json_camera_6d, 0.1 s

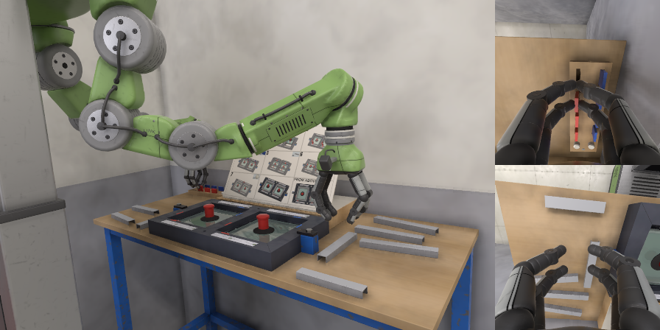R 200 103 729, 7 99 16, -83 -3 55, 32, tips 18 -24 147, 18 24 146, -18 24 147, -18 -24 147. L -218 85 1495, 6 99 16, 64 -16 75, 0, tips 18 4 146, 18 -9 146, -18 -10 147, -18 8 147. Base. Camera 351, -7 -99 -16
{"right": {"position": [0.200, 0.103, 0.729], "rotation": [-0.549, 0.168, -0.819, -0.833, -0.029, 0.552], "gripper": 0.032, "thumb": [0.018, -0.024, 0.147], "index": [0.018, 0.024, 0.146], "middle": [-0.018, 0.024, 0.147], "ring": [-0.018, -0.024, 0.147]}, "left": {"position": [-0.218, 0.085, 1.495], "rotation": [-0.766, -0.053, 0.641, 0.640, -0.163, 0.751], "gripper": 0.000, "thumb": [0.018, 0.004, 0.146], "index": [0.018, -0.009, 0.146], "middle": [-0.018, -0.010, 0.147], "ring": [-0.018, 0.008, 0.147]}, "base": [0.000, 0.000, 0.000]}

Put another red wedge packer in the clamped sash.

{"right": {"position": [0.200, 0.103, 0.729], "rotation": [-0.549, 0.167, -0.819, -0.833, -0.029, 0.552], "gripper": 0.031, "thumb": [0.018, -0.024, 0.147], "index": [0.018, 0.023, 0.146], "middle": [-0.018, 0.024, 0.147], "ring": [-0.018, -0.024, 0.147]}, "left": {"position": [-0.218, 0.071, 1.491], "rotation": [-0.765, -0.053, 0.642, 0.641, -0.162, 0.750], "gripper": 0.000, "thumb": [0.018, 0.001, 0.145], "index": [0.018, -0.005, 0.144], "middle": [-0.018, -0.003, 0.145], "ring": [-0.018, 0.000, 0.145]}, "base": [0.000, 0.000, 0.000]}
